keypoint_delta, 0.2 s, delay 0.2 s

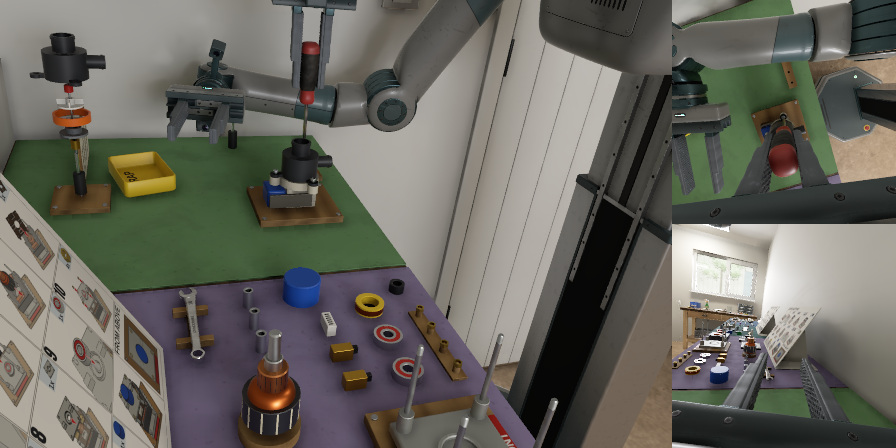R -185 332 852, 5 0 -100, -100 0 -5, 50. L -20 267 971, 1 100 0, 99 -1 14, 29. Base. Camera 484, 5 48 88, 100 -10 0

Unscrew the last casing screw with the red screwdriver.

R500500500 L499500502461500474534499523 B500500500
